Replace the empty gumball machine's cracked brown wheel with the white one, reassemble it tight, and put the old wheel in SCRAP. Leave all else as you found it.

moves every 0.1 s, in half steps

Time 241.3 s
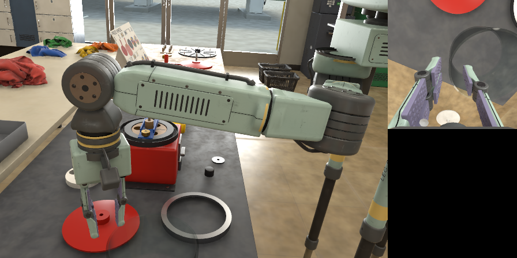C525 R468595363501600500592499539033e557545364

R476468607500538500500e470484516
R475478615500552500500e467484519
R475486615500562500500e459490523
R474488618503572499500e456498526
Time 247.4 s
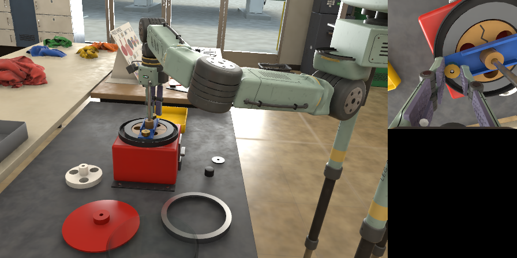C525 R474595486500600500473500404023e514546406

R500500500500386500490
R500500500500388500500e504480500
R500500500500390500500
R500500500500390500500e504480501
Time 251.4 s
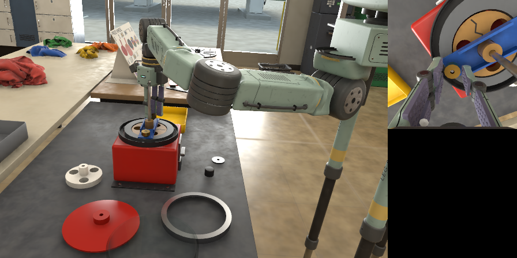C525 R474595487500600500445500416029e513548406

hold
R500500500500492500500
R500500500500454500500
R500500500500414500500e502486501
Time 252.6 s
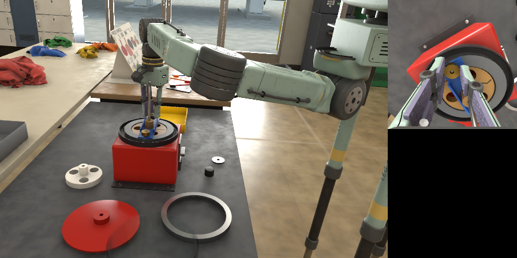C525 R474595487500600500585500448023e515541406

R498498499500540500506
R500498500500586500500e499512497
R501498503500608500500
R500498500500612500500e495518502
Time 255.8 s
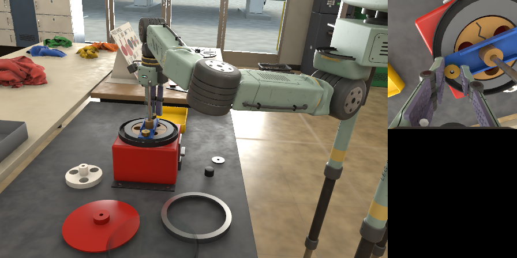C525 R474595486500600500464500407023e513548406

R500500500500390500500
R500500500500386500490e504478500
R500500500500386500500
R500500500500390500500e504480500
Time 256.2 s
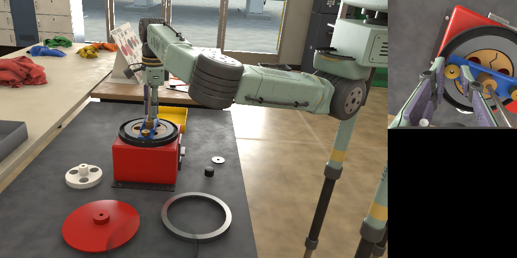C525 R474595486500600500533500406023e514545406

R500500500500388500500
R500500500500396500500e504482500
R500500500500434500500
R498500499500480500510
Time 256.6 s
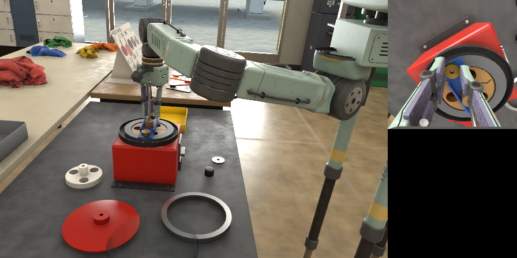C525 R474595487500600500585500448023e515541406

R498500499500540500506
R500498500500586500500e498510499
R501498503500610500500
R502498501500614500500e495518502
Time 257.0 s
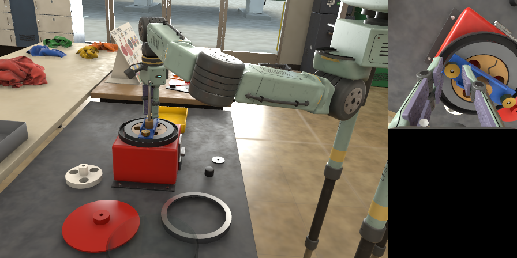C525 R474595487500600500550500413029e514543406

R500500500500610500500
R498502499500612500500e498512499
R500504500500614500500
R500502500500606500487
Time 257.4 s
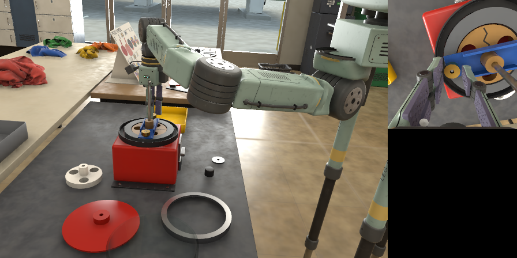C525 R474595487500600500464500407029e513547406

R500502500500566500500e497510501
R500502500500518500500
R500500500500458500500
R500500500500414500500e503488499
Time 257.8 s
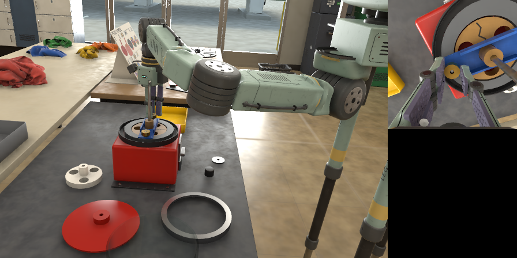C525 R474595486500600500464500407023e513548406

R500500500500392500500
R500500500500388500490e504478500
R500500500500386500500
R500500500500388500500e504480500
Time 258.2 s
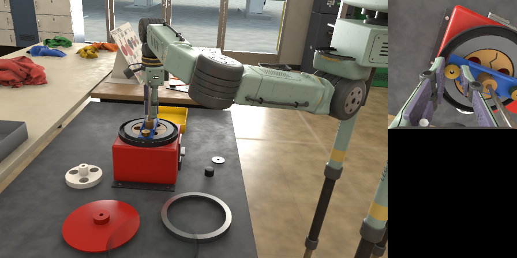C525 R474595486500600500542500409023e514545406

R500500500500388500500
R500500500500394500500e504480501
R500500500500430500500
hold
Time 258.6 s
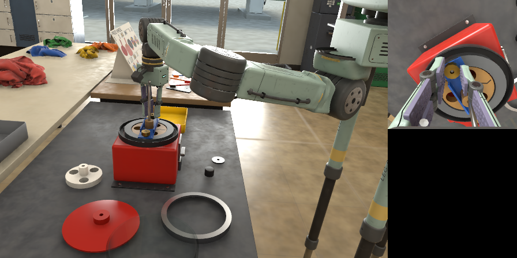C525 R474595487500600500585500448023e515541406

hold
hold
hold
R498500499500510500510
R498500499500546500506
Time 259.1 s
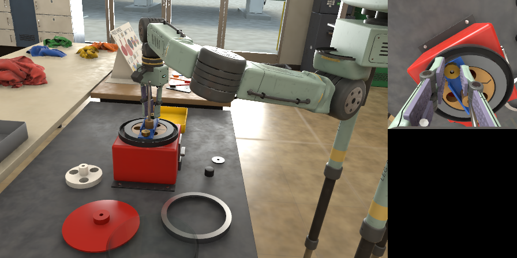C525 R474595486500600500583500444024e515542406

R500498500500586500500e498510499
R501498503500608500500
R500498500499614502500
R500500500500612500500e495520502
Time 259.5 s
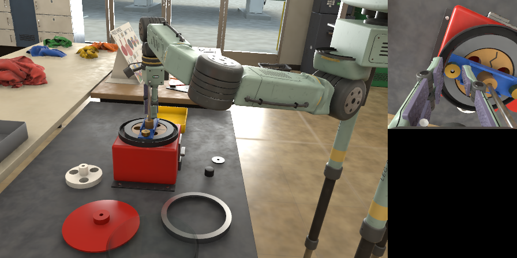C525 R474595487500600500522500402029e514545406

R500502500500610500500
R500502500500612500500e497512501
R500504500500606500487
R500502500499568502500
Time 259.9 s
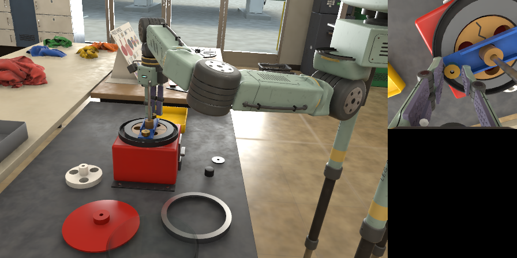C525 R474595487500600500450500413025e513548406

R500502500500516500500
R500500500500458500500e503488499
R500500500500414500500
R500500500500392500500e502484501
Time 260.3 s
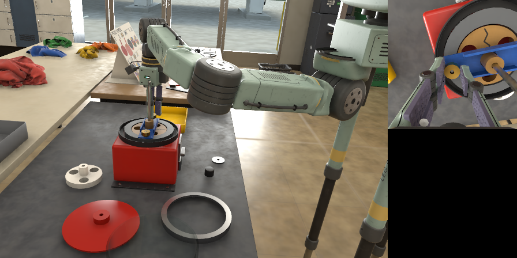C525 R474595486500600500483500401023e513548406

R500500500500390500490
R500500500500386500500e505478498
R500500500500388500500
R500500500500386500500e504480500
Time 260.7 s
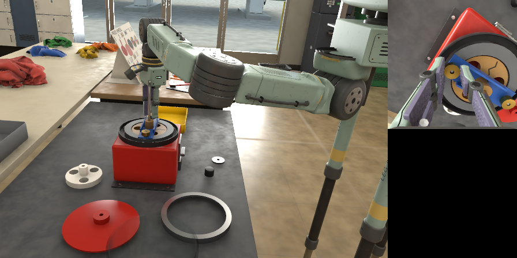C525 R474595486500600500559500420023e514544406

R500500500500396500500
R500500500500434500500
R500500500500482500510
R500498500500540500506e500502500
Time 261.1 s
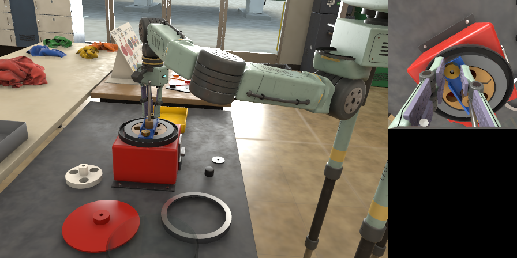C525 R474595486500600500584500445026e514542406

R500498500500586500500
R500498500500610500500e498512499
R499500502500612500500
R499498502500610500500e495516502
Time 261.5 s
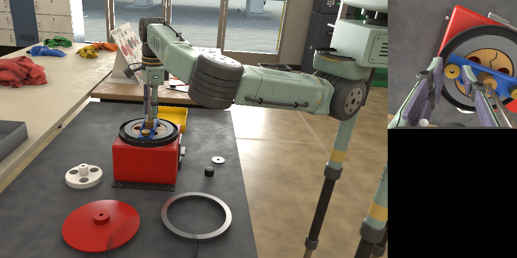C525 R474595487500600500522500402029e514545406

R500500500500612500500
R501502498500610500500e498514499
R500504500500604500487
R500502500500568500500
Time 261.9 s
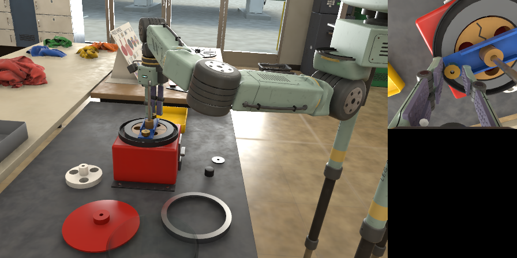C525 R474595487500600500450500413027e513548406

R500502500500520500500
R500500500500458500500e503486499
R500500500500414500500
R500500500500394500500e502486501
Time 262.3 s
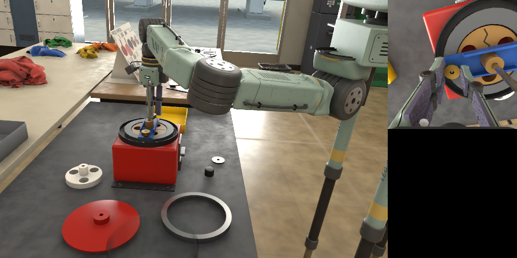C525 R474595486500600500483500401023e513548406

R500500500500388500490e502486501
R500500500500388500500e505478498
R500500500500388500500
R500500500500388500500e504480501
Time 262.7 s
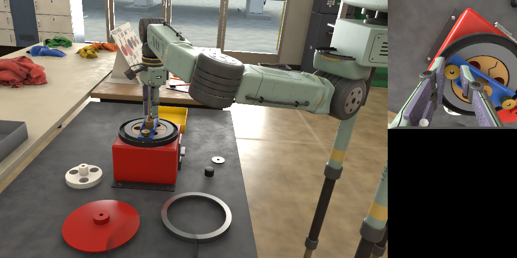C525 R474595487500600500560500420023e514544406

R498500499500396500500
R498500499500434500500
R498500499500482500510
R498498499500542500506e497506503
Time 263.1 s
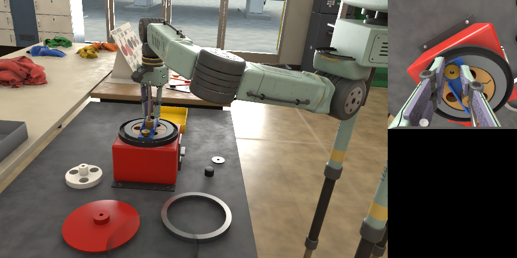C525 R474595486500600500583500445025e515542406

R500498500500586500500
R502498501500608500500e498512499
R500500500500614500500
R500500500499612502500e497512501
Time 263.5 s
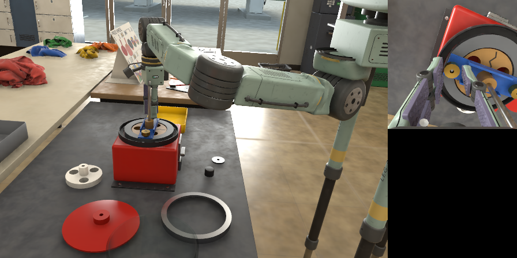C525 R474595486500600500522500402029e514545406

R499502502499610502500
R500502500500610500500e498514499
R500502500500604500487
R500500500500564500500
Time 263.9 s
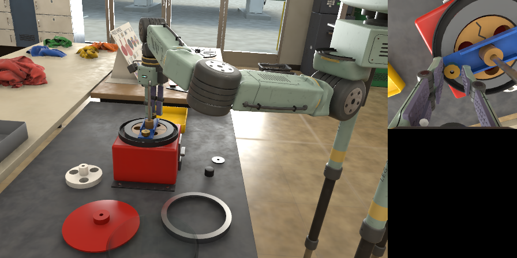C525 R474595487500600500450500414025e513548406

R500500500500518500500
R500500500500458500500e499494502
R500500500500414500500e503484499
R500500500500390500500
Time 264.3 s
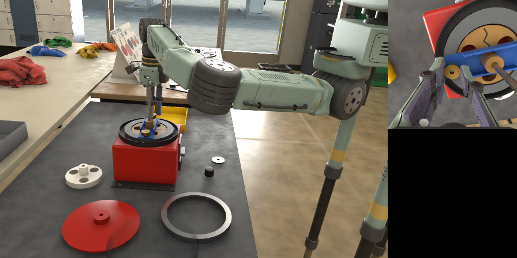C525 R474595486500600500483500401023e513548406

R500500500500388500490e502486501
R500500500500388500500e505480498
R500500500500390500500
R500500500500388500500e504480501
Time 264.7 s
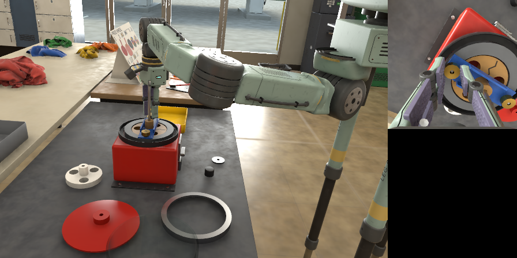C525 R474595486500600500559500419023e514544406

R500500500500394500500
R500500500500434500500
R498500499500484500510
R498500499500540500506e501502498
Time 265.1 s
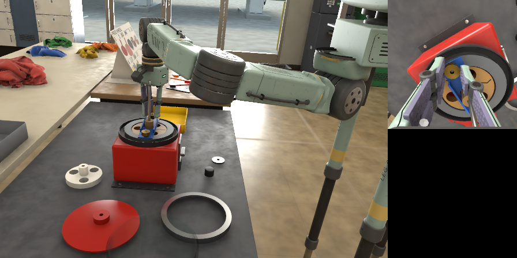C525 R474595486500600500583500444025e514542406

R500498500500586500500
R502498501500606500500e495518502
R499500502500610500500e495518502
R500500500500614500500
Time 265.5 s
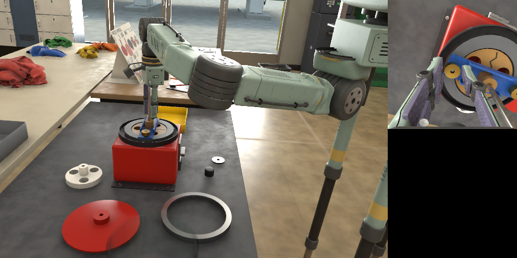C525 R474595487500600500523500403029e514545406

R500500500500614500500e498512499
R500502500500612500500
R500502500500604500500
R500502500500568500500
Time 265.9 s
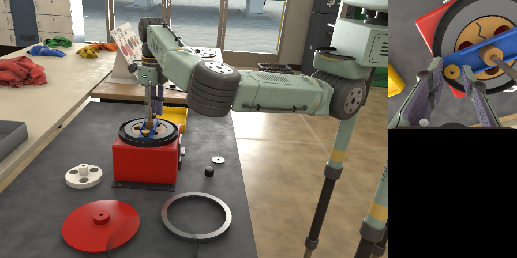C525 R474595487500600500456500410029e513549407

R500500500500526500500
hold
R500500500
R500502500500500500487
Re503490497
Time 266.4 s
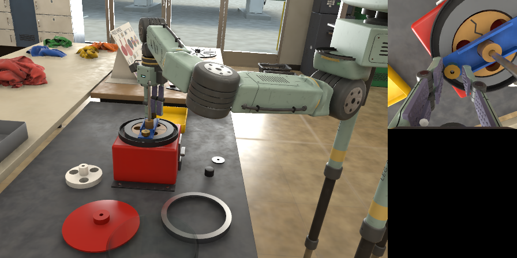C525 R474595487500600500445500416028e513550407

R500500500500490500500
R500498500500454500500
R500498500500414500500
R500498500500392500500e503486499
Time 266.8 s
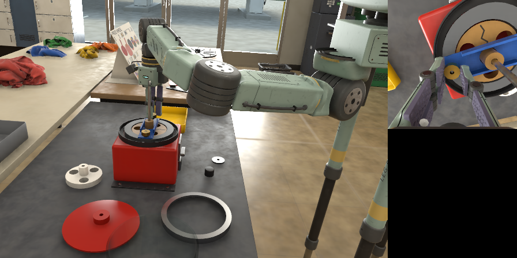C525 R474595486500600500464500407023e513548406

R500498500500388500490
R500498500500388500500e505478498
R500498500500388500500
R500498500500386500500e504480500
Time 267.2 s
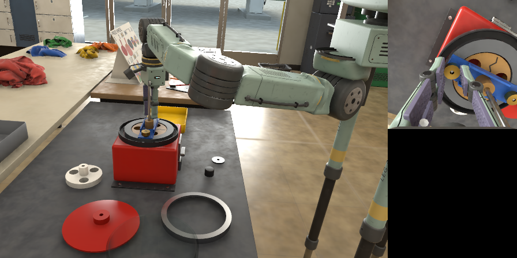C525 R474595486500600500551500414023e514545406

R500498500500396500500
R500498500500436500500
R500498500500482500510
R500498500500540500506e499498502
